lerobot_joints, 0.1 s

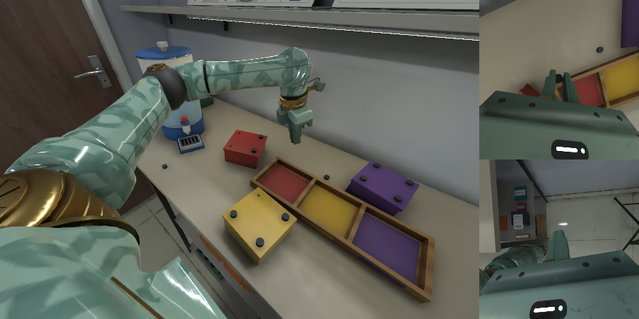R joints 121 130 -86 126 -112 99 -43, 295 -530 123, 49 9 -86, 16 -99 -1, 0. L joints 107 43 -88 88 119 -96 40, 616 219 98, 22 -15 -96, -56 -83 0, 15. Torso joints 234. Base. Head 42 43. Camera 174 55 413, 54 49 -68, 67 -74 0
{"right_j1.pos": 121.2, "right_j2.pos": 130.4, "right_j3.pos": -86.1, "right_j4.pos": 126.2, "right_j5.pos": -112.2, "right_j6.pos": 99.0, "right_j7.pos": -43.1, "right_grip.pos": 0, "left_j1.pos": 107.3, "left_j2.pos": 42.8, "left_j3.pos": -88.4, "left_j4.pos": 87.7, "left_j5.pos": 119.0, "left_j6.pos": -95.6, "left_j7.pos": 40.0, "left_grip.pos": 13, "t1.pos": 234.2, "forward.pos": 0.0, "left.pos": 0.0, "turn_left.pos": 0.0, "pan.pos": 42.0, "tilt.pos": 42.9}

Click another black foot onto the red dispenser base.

{"right_j1.pos": 121.2, "right_j2.pos": 130.4, "right_j3.pos": -86.1, "right_j4.pos": 126.2, "right_j5.pos": -112.2, "right_j6.pos": 99.0, "right_j7.pos": -43.0, "right_grip.pos": 0, "left_j1.pos": 107.5, "left_j2.pos": 50.5, "left_j3.pos": -87.3, "left_j4.pos": 90.6, "left_j5.pos": 121.3, "left_j6.pos": -97.7, "left_j7.pos": 36.0, "left_grip.pos": 6, "t1.pos": 234.2, "forward.pos": -0.1, "left.pos": 0.0, "turn_left.pos": 0.0, "pan.pos": 41.9, "tilt.pos": 42.9}
